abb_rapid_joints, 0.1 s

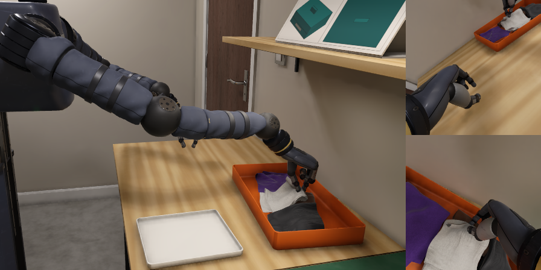R joints 59 13 -55 39 25 -48 42, 768 -206 56, 8 -1 -100, 98 -18 8, 0, tips 15 37 124, 17 52 125, 6 45 63, -10 43 56, -22 42 51. L joints 37 58 -62 109 43 -42 46, 507 200 70, -2 -24 -97, -97 23 -4, 10, tips 15 -29 124, 16 -65 126, 6 -44 74, -10 -40 66, -22 -39 60. Torso joints 756. Base. Camera 265 -1173 520, 20 94 -28, 98 -20 2
T_ROB_R: MoveAbsJ [59.0,13.3,-55.3,39.1,24.9,-47.5,41.8], vmax, fine, tool0;
T_ROB_R: g_MoveTo 0.0;
T_ROB_R: Set_thumb [14.8,36.6,124.0];
T_ROB_R: Set_index [16.6,51.5,125.1];
T_ROB_R: Set_middle [6.3,45.1,63.1];
T_ROB_R: Set_ring [-9.9,43.1,56.1];
T_ROB_R: Set_little [-21.9,41.6,51.1];
T_ROB_L: MoveAbsJ [36.7,57.9,-61.5,109.2,42.7,-42.3,46.2], vmax, fine, tool0;
T_ROB_L: g_MoveTo 10.0;
T_ROB_L: Set_thumb [15.0,-29.3,124.2];
T_ROB_L: Set_index [15.6,-64.6,125.9];
T_ROB_L: Set_middle [6.0,-43.9,74.3];
T_ROB_L: Set_ring [-10.1,-39.9,66.1];
T_ROB_L: Set_little [-21.5,-38.6,59.7];
Set_torso [756.3];
Set_base [0.0,0.0,0.0];

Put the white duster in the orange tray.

T_ROB_R: MoveAbsJ [59.8,12.1,-55.4,36.1,24.7,-45.8,41.2], vmax, fine, tool0;
T_ROB_R: Set_thumb [17.3,56.3,116.5];
T_ROB_R: Set_index [20.6,33.1,116.7];
T_ROB_R: Set_middle [6.2,45.1,63.0];
T_ROB_R: Set_ring [-10.0,43.3,55.9];
T_ROB_R: Set_little [-21.6,41.6,51.1];
T_ROB_L: g_MoveTo 10.1;
T_ROB_L: Set_thumb [15.0,-29.4,124.2];
T_ROB_L: Set_index [15.5,-64.4,125.9];
T_ROB_L: Set_middle [5.7,-43.6,73.7];
T_ROB_L: Set_ring [-10.4,-40.2,65.6];
T_ROB_L: Set_little [-21.2,-38.6,59.9];
